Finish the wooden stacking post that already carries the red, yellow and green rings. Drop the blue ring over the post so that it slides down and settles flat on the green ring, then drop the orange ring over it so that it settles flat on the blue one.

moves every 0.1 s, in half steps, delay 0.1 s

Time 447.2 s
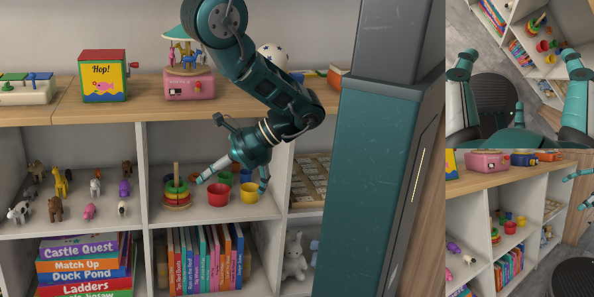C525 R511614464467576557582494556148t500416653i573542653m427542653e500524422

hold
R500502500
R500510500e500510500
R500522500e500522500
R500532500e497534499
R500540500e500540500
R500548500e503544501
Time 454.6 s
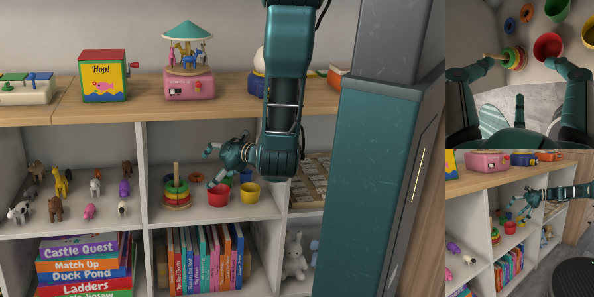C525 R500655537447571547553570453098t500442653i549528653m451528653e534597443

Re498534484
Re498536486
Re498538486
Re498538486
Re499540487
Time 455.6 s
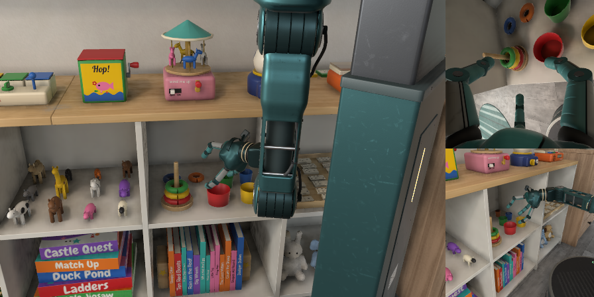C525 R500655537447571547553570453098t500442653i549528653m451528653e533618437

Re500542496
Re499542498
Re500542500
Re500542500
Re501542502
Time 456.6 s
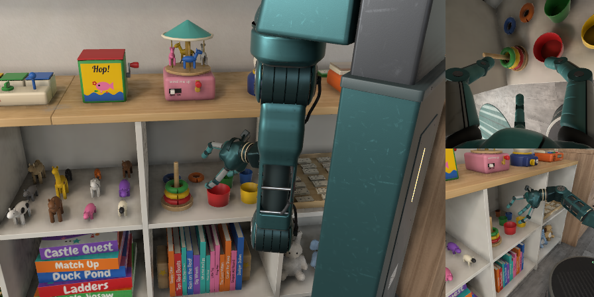C525 R500655537447571547553570453098t500442653i549528653m451528653e533640438

Re501542513
Re501542513
Re502542514
Re502542516
Re501542519
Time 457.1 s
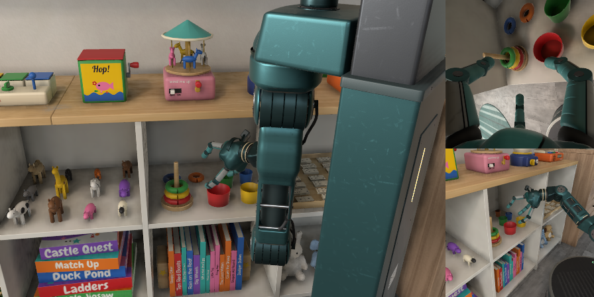C525 R500655537447571547553570453098t500442653i549528653m451528653e533652441

Re501542519
Re502540521
Re503540523
Re502540525
Re502540525
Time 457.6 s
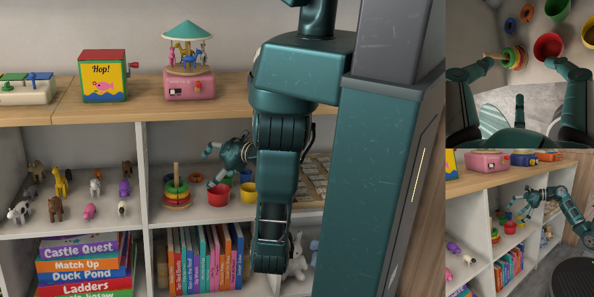C525 R500655537447571547553570453098t500442653i549528653m451528653e534663447

Re502538527
Re502536527
Re503536529
Re502532527
R500502500e502528525
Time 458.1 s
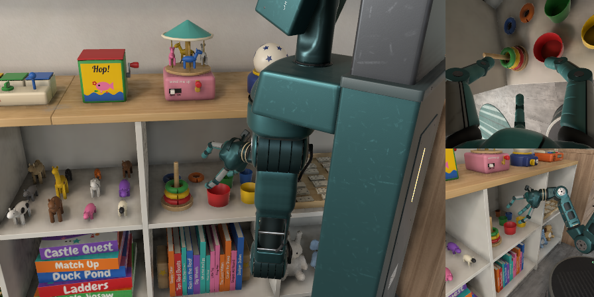C525 R500655537447571547553571453098t500442653i549528653m451528653e535672454

Re503522523
Re502520521
Re501518519
Re501516517
Re502514514
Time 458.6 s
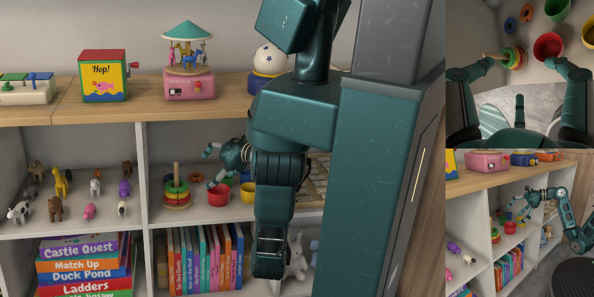C525 R500655537447571547553571453098t500442653i549528653m451528653e536677460

Re502512514
hold
Re501508508
hold
R500502500e500508506
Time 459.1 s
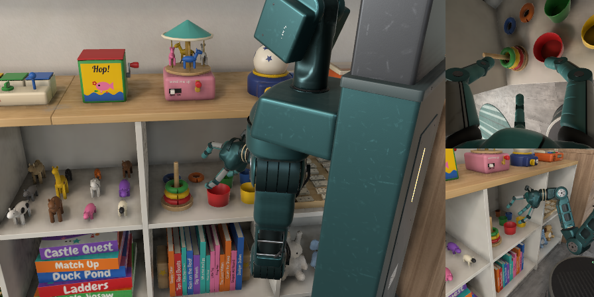C525 R500655537447571547553571453098t500442653i549528653m451528653e536680462

hold
hold
hold
hold
R487504521500498500500
R474508543497496499500
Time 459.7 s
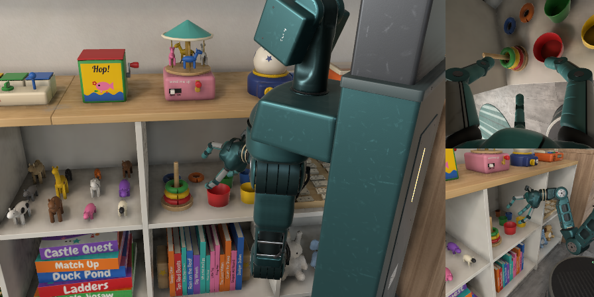C525 R500655538447571547553571453098t500442653i549528653m451528653e536680464

R461512563497494499500
R455514575499492498500
R450514583498490496500
R447514587498490496500
R445514587498490496500
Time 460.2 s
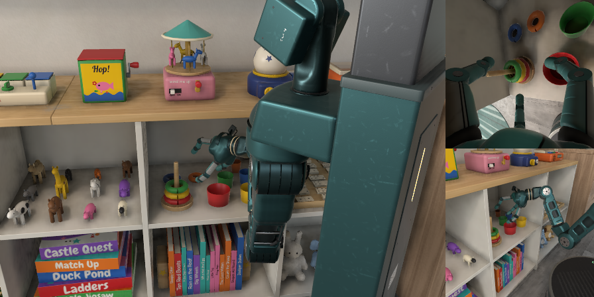C525 R489659557446573541558568456098t500442653i549528653m451528653e531673479

R444516586499490498500
R442520584499490498500
R440526581499492498500
R437534573499492498500
R436544565501490497500
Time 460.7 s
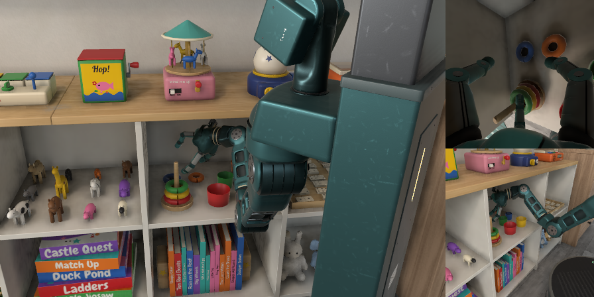C525 R474665579444575534564566460098t500442653i549528653m451528653e524661495

R438550554501492497500
R441552541501492497500
R453544528
R468532517500496500500
R484518509
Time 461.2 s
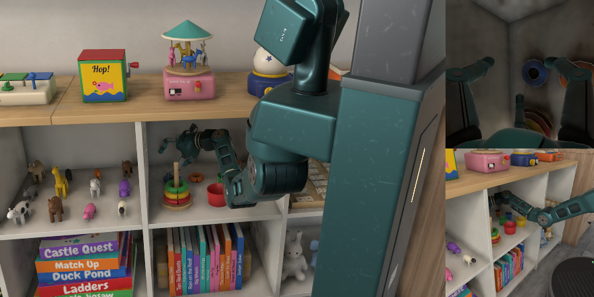C525 R459677590443577529568564464098t500442653i549528653m451528653e518650503

hold
hold
hold
R498518501502500499500
R494534500t500502500i498499500m502499500
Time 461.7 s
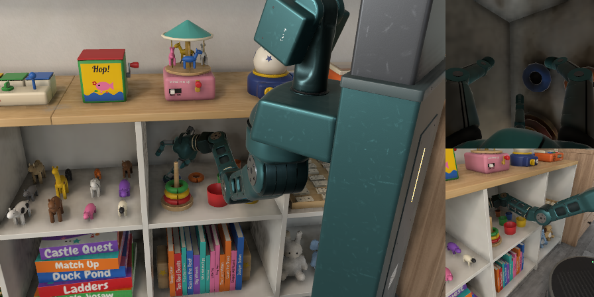C525 R458679591443577529568564465098t500442653i549528653m451528653e518650503

R491540499
R494532500t500506499i492496499m508496499
R496522502t500504500i497498500m503498500
R498512501t500508500i494496500m506496500
Rt500511500i491495500m509495500
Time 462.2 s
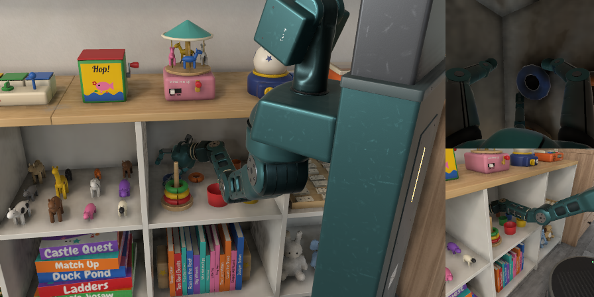C525 R456687591443577529568564465085t500449653i544525653m456525653e517649504

Rt500512500i490494500m510494500
Rt500500499i496498499m504498499
Rt500501499i490494498m510494498
Rt500506498i484491496m516491496
R500502500t500509498i482490496m518490496
hold
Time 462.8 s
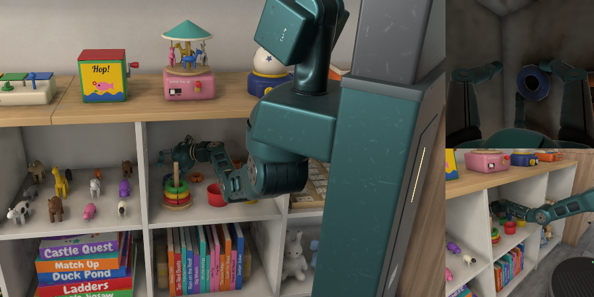C525 R456687591443577529568564465073t500461651i541524652m459524652e517649504

hold
hold
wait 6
R505478496501500502500
R511456491
R522434480502500506500
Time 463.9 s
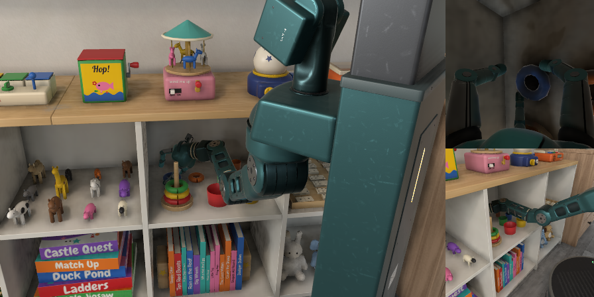C525 R457683590442576530568565465070t500465650i541524652m459524652e518651502

R535426469504500509500
R544424460505498511500
R549426456505498511500
R551428451505498511500
R552428446505498513500
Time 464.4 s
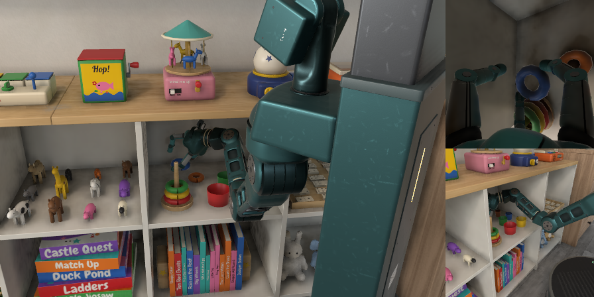C525 R470661578435568533561573469070t500465650i541524652m459524652e525661494

R547430442508498514500
R541434438506498515500
R527440433506500515500
R508450430505502513500
R479466433505502511500
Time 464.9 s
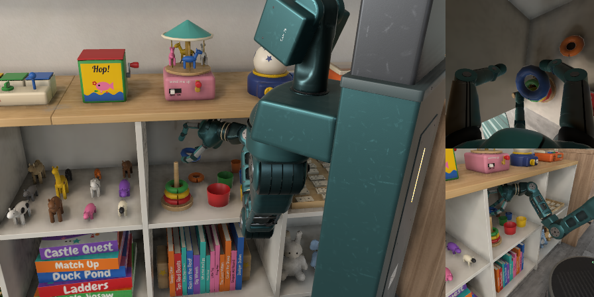C525 R477646563428559538552581473070t500465650i541524652m459524652e530669485

R456480440503504507500
R450490458502504504500
R456496477
R475498491500502500500
R490500496
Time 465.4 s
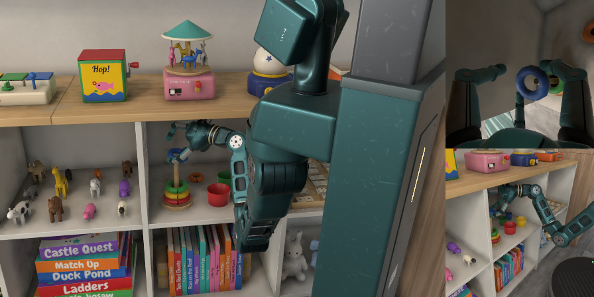C525 R467644553428556541549583473070t500465650i541524652m459524652e525673479

hold
hold
hold
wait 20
R499512503498500496500
R498524505496500495500
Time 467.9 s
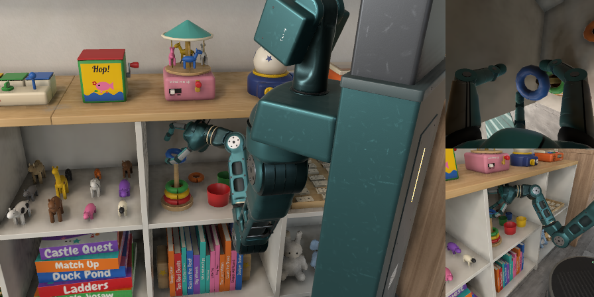C525 R466645553429557541550582472070t500465650i541524652m459524652e525673479

R495530504494500492500
R494530502494500490500
R496534502492500486500
R496540502491500484500
R494550502490500480500
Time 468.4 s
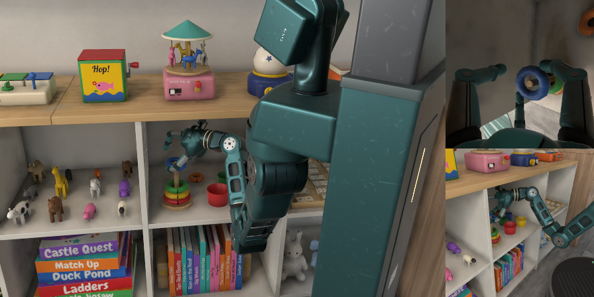C525 R465654554435566537558575467070t500465650i541524652m459524652e524673479

R493558503489500479500m517490497
R494556502490500480500t500495501i489494498m511494498
R496546502492500486500t500485502i499500500m500500501
R498528501495500493500t500480502i507504500m493504500
R500512500t500484501i508505500m492505500
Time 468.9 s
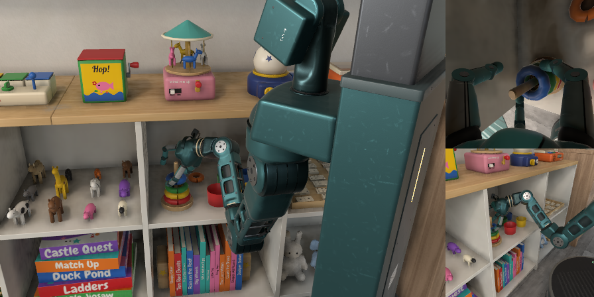C525 R464667554445577531567563462082t500451652i543525652m457525653e522672478

Ri508505500m492504500
R500500500i504502500m496502500
Rm499500500
hold
R502496499i499500500
R514482497
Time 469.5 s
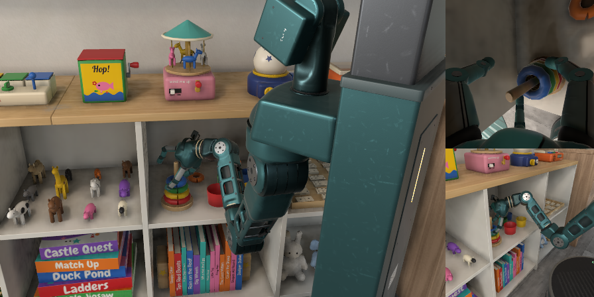C525 R465667554445578531567563462098t500443652i550529652m450529653e522673478

R528466495t500501500
R545460505m501499500
R558462521500502500500i499499500m502499500
R560476547t500504500i495497500m505497500
R556494568501504502500t500501500i498499500m501499500
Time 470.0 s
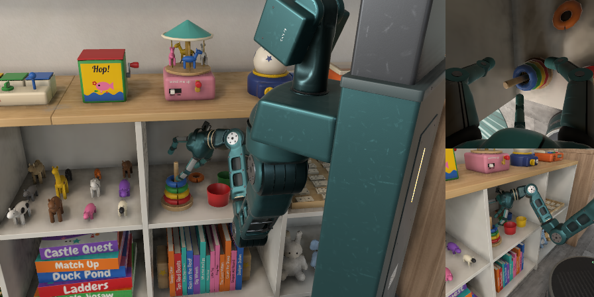C525 R477659559445577531567563461094t500445652i548528652m452528653e527669485

R543514584503506503500t500503500i496498500m504498500
R525532587503508503500t500500501i501500500m500500499
R509548585504510505500m499500500
R498558581504510505500t500501500i501500500m499500500
R494560574504510505500
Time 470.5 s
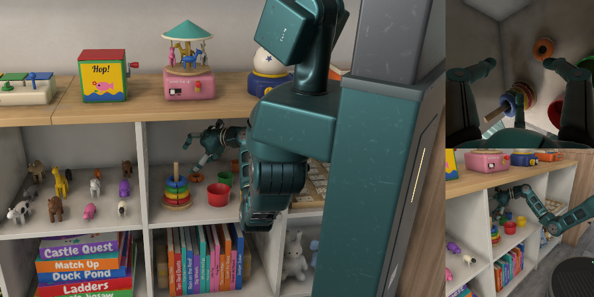C525 R483668581444575537562567458091t500446653i547527652m453527652e530664492

R491558567504510505500i499499500m501499500
R489548552505508502500
R491534536504506500500
R495518519503504501500
hold
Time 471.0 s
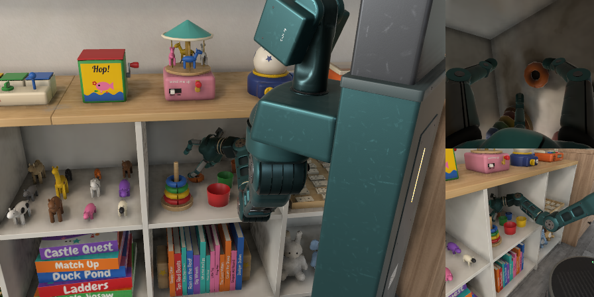C525 R481678593445572542558569457089t500447652i546527652m454526652e528660496

R498502501
hold
R497504499
R496516502
R494532502t500503500i498499500m502499500
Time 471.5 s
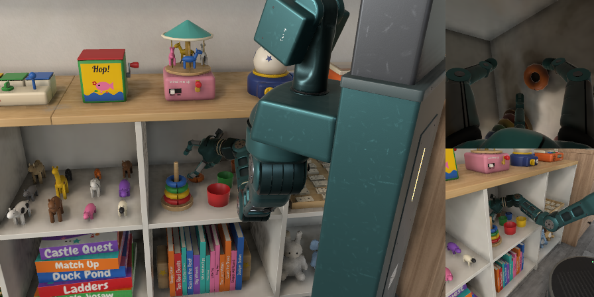C525 R481680593445572542557569457089t500447652i546526652m454526652e528660496

R493536503i497498500m503498500
R493532503t500507499i491495499m509495499
R496522502t500504500i496498500m504498500
R498512501t500508500i494497500m506497500
Rt500511500i491495500m508495500
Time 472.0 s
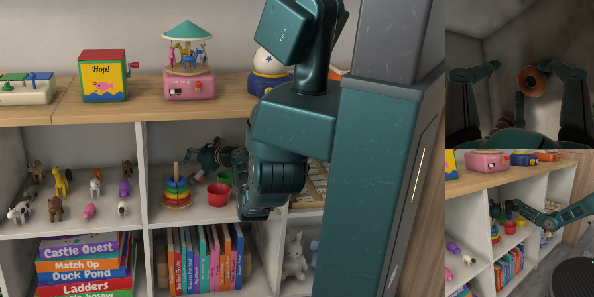C525 R480687594445572542557569457074t500455652i540523652m461523652e528660496

Rt500508500i493496500m507496500
Rt500501499i495497499m505497499
R500500500t500503498i489493497m512493497
Rt500507497i483490495m517490495
Rt500507498
hold
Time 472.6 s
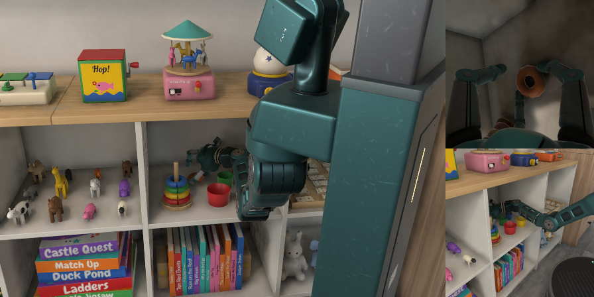C525 R479687594445572542557569457061t500468649i537521652m463521652e527660496

Ri484491496
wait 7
R502474495
R503448486501498502500
R504426468502498506500
R506420450505498507500
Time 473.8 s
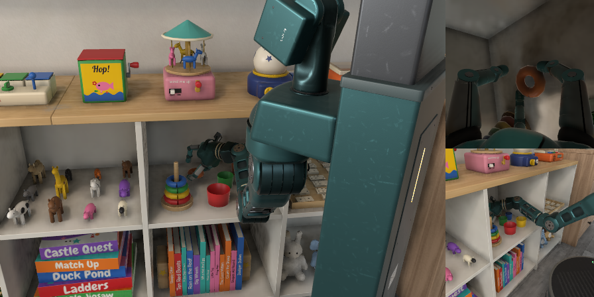C525 R480678591443571542556571458061t500469649i537521652m463521652e528662494

R507416437506498508500
R506416430506496510500
R505420427506496510500
R501424424506496510500
R495426420506496510500
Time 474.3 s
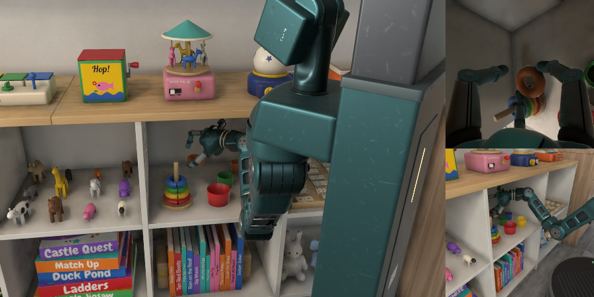C525 R481656572437563545551578464061t500469649i537521652m463521652e530669485

R484432418506496510500
R464448424506498508500
R446466431503498507500
R444486452502500506500
R451498475
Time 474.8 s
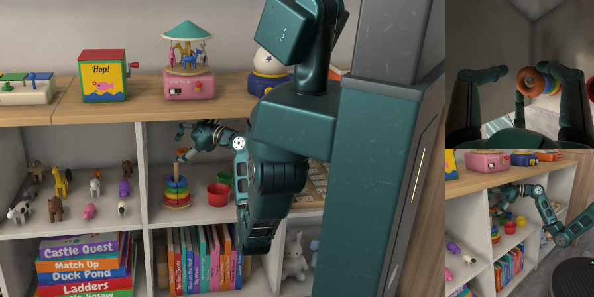C525 R471644554432556548546583468061t500469649i537521652m463521652e526674476

R472502490
R490502497
hold
R500500500
hold
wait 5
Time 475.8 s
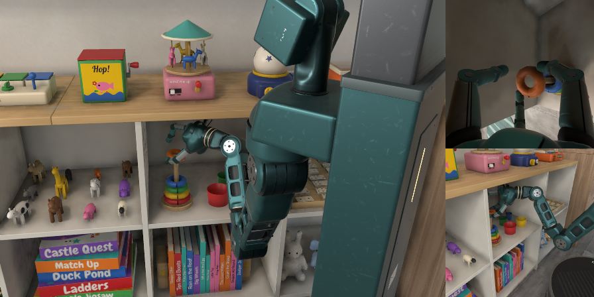C525 R467644553432556548546583468061t500469649i537521652m463521652e524675475

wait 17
R498510501499500498500
R496520502496500495500
R496526502495500493500
R499526503494500492500
R499526503494500490500
R496528502494500490500
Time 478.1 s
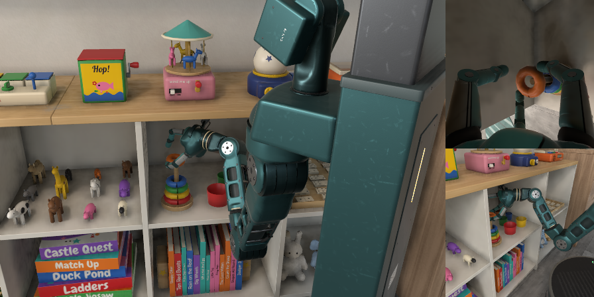C525 R467650553435561545550579465061t500469649i537521652m463521652e524675475

R496538502490500487500
R496544502489500485500t500500501m515491496
R497542503492500486500t500495502i490494498m510494498
R496536502494500492500t500486503i501500500m499500500
R498524501496500495500t500480502i508504500m492504500
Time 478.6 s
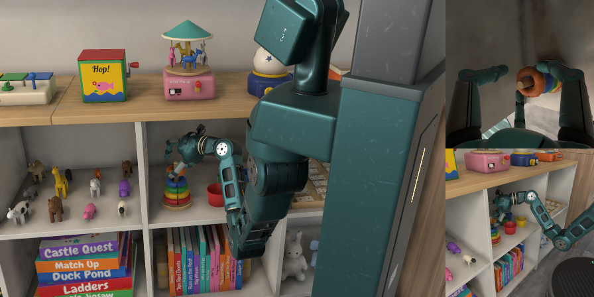C525 R466661554443571540559570459063t500466651i537521652m463521652e522675475

R500510500i509505500m491505500
hold
Ri503502500
Rt500499500m499500500
hold
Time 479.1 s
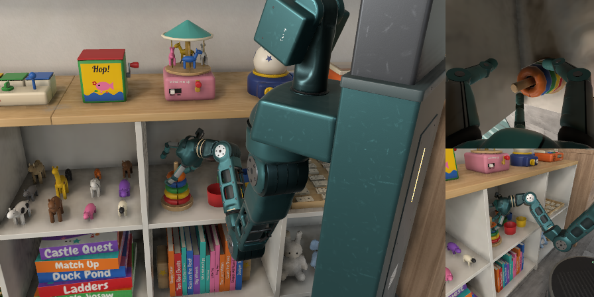C525 R466663554444573539560569458088t500448652i546526652m454526652e522675475

R504496498t500499500
R517484489
R534468477t500497500i502501500m498501500
R554460463t500496500i503502500m497502500
R572462453t500498500i502501500m498501500
R579472446t500494500i506503500m494503500
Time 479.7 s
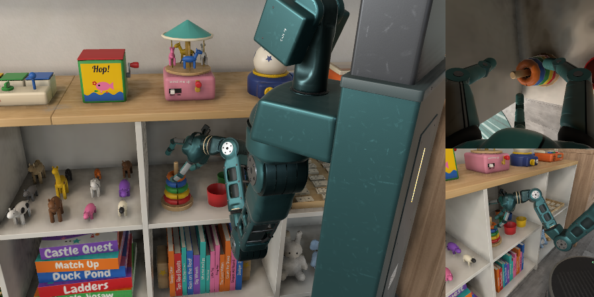C525 R474656548444572540559569458094t500444652i548527652m452527652e527676474

R578480447t500498500i502501500m498501500
R564488455t500493500i506504500m494504500
R547492468t500493500i507504500m494504500
R525496483
R508498494i503502500
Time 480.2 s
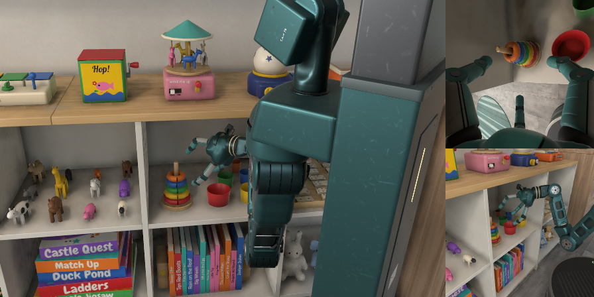C525 R491652536444572540559569458111t500436652i555532653m445532653e534678470

R502500499
hold
hold
hold
hold
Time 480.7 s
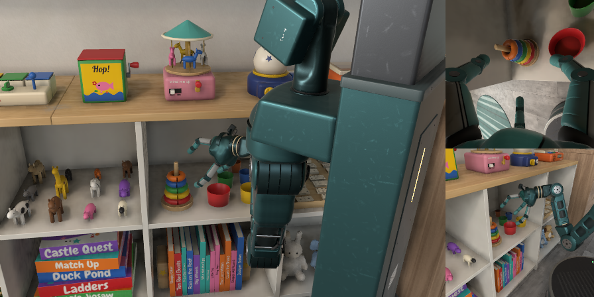C525 R491652536444573539559569458114t500434652i557533653m444533652e534678470

hold
hold
hold
hold
hold
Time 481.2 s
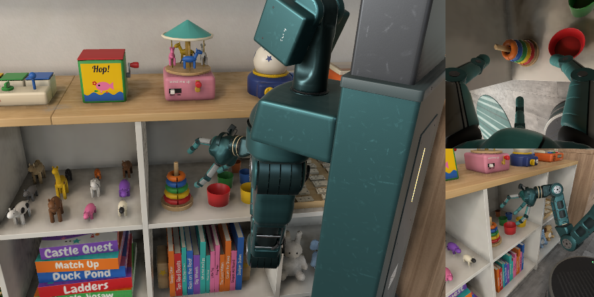C525 R491652536444573539560569458114t500434652i557533653m444533652e534678470

done
